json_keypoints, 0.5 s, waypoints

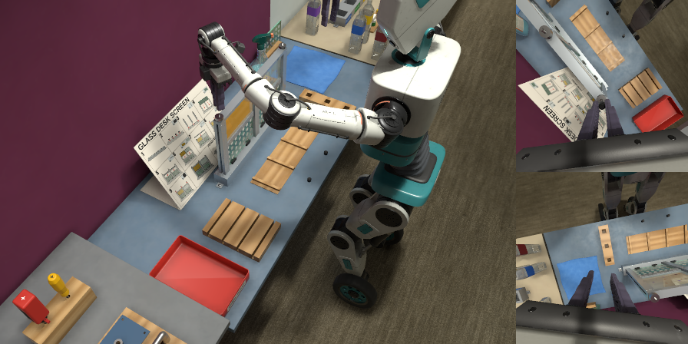R 440 -290 1119, 0 0 -100, 34 94 0, 39. L 565 315 1107, -1 0 -100, -86 50 0, 15. Base. Camera -97 1227 2108, 32 -56 -77, -87 -49 -1
{"right": {"points": [439.9, -290.3, 1239.0, 430.1, -317.8, 1118.9, 450.2, -261.9, 1119.1]}, "left": {"points": [565.7, 315.6, 1227.4, 549.5, 323.8, 1107.4, 579.9, 306.1, 1107.3]}, "base": [0.0, 0.0, 0.000]}

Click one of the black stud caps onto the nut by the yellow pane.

{"right": {"points": [440.0, -290.0, 1239.2, 430.1, -317.5, 1119.0, 450.2, -261.6, 1119.3]}, "left": {"points": [567.6, 317.1, 1207.7, 558.6, 321.8, 1087.7, 576.3, 311.5, 1087.7]}, "base": [0.2, 0.0, 0.000]}
